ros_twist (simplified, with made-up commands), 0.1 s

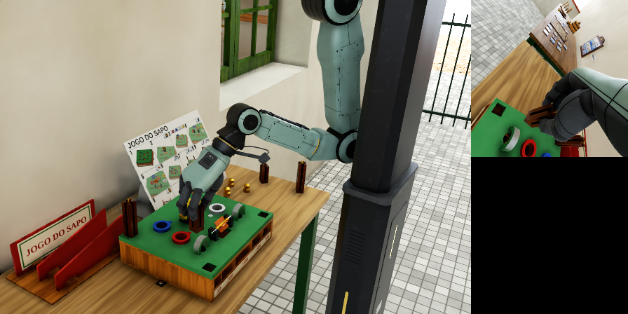R 243 313 244, 27 0 -96, 6 100 2, 22, tips 19 35 148, 30 75 149, 8 75 149, -14 51 67. Base. Camera -390 1083 857, 51 -75 -42, -82 -57 4

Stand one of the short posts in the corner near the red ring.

twist: {linear: {x: -0.152, y: 0.029, z: -0.174}, angular: {x: 0.00, y: 0.00, z: 0.41}}
gripper: {position: 0.007}
thumb: {thumb_x: 0.000, thumb_y: 0.000, thumb_z: 0.000}
index: {index_x: 0.000, index_y: 0.000, index_z: 0.000}
middle: {middle_x: 0.000, middle_y: 0.000, middle_z: 0.000}
ring: {ring_x: 0.000, ring_y: 0.000, ring_z: 0.000}
cmd_vel: {linear: {x: 0.000, y: 0.000}, angular: {z: 0.00}}
